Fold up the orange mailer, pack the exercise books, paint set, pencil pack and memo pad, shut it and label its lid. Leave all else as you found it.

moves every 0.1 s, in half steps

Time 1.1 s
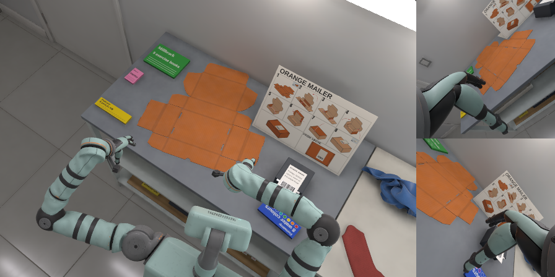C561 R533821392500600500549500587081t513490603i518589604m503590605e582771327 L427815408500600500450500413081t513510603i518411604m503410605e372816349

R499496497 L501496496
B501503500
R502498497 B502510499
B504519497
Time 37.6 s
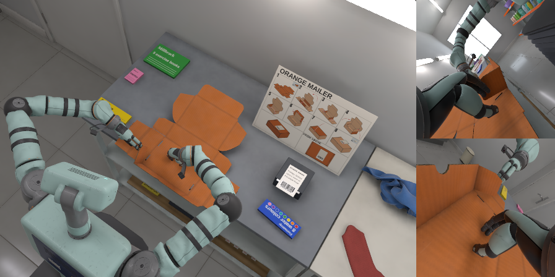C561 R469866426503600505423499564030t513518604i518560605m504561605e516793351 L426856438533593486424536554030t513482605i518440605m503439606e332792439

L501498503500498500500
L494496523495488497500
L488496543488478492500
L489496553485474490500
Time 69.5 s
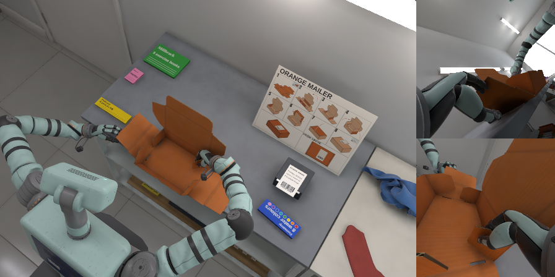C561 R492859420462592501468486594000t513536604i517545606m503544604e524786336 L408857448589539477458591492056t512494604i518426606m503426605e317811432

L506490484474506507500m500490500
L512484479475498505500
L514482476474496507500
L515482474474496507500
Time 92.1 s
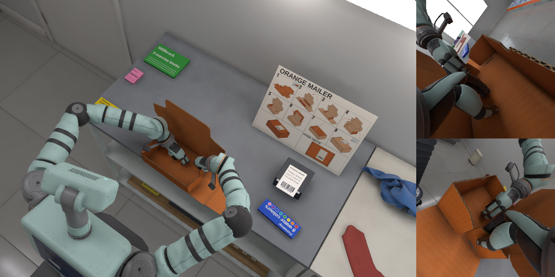C561 R497859414509599512418501557005t512531605i517549606m503547604e522779335 L472866427503600504415501552027t512481604i517441605m504441605e381805443

Rt500487500i501512500m500513501 Lm500499500
Rt500490500i501508500 Lt500499500
Li500500501
Lm500499500
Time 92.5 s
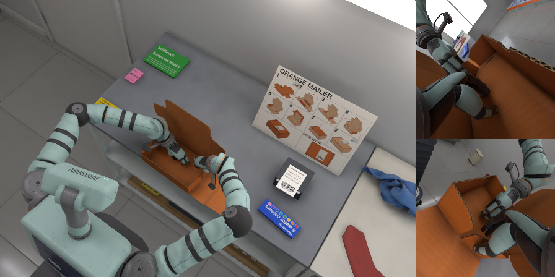C561 R497859414509599512418501557028t512519605i518560606m503560605e522779335 L472866427503600504415500552028t512481604i517441604m503441605e381805443

hold
Lt501497500i500501500
Lt501498500
hold
Lt501497500m500501500
Lt501496500i500502500
R500492500 Lt501495500
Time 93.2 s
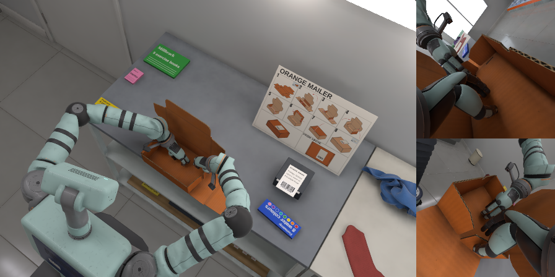C561 R497858414509599512418501557030t512518605i518560606m503560606e522778335 L472866427503600504415501552028t512481604i517441605m503441605e381805443

R505454496508504498500
R509420490518510498500 Lt501496500
R516432477519512508500 Lt500498500i500501500
R520464467516512523500
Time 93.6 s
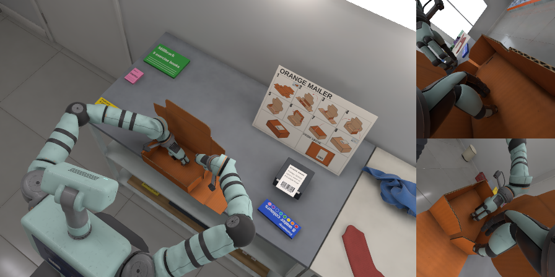C561 R499846412509597522421493561030t512518605i518560606m503560606e524773325 L472866427503600504415500552027t512480604i517440605m503441605e381805443

R521486466516512530500 Lt501500500i500501500m500499500
R519498465515512532500
R520502463514512533500 Li500500501
R519500465514510533500 Lt501498500i500500501
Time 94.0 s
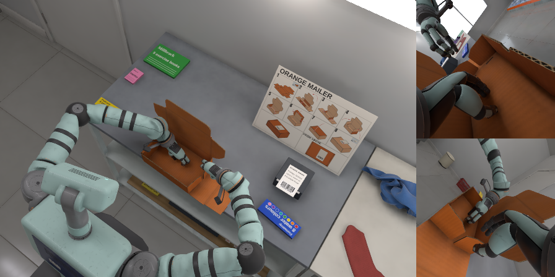C561 R503844404489594533432468566030t512518605i518560606m503560606e531783308 L472866427503600504415500552028t512481604i517441604m503440605e381805443

R517502463515510532500 Lt501495500i500502500m500501500
R516504462515512532500
R512508460518512531500
R506512458520510531500 Lt501497500i500501500
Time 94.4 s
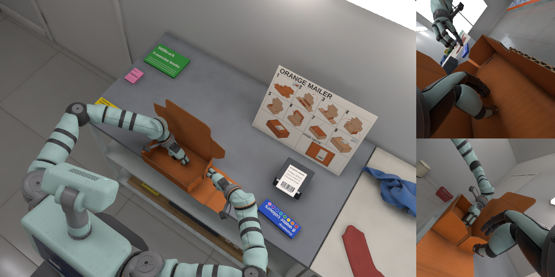C561 R506845395471584546448446566030t512518605i518560606m503560606e532794294 L472866427503600504415500552027t512481604i517441605m503441605e381805443

R497520454524510526500 Lt501498500
R491528453529510522500 Lt501499500i500500501m500499500
R485532451530510520500
R481534449530510520500
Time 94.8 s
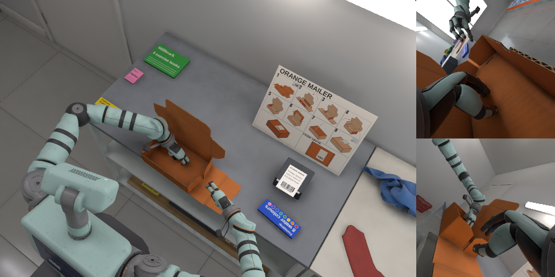C561 R504850385462567564464426557030t512518605i518560606m503560606e530803282 L472866427503600504415500552028t512481604i517442605m503440605e381805443

R479534449531512518500 Lt501499500i500499500
R479536449532512517500
R480538451531512518500e491550482 Lt501500500
R481540456529510517500e489560488 Lt501498500
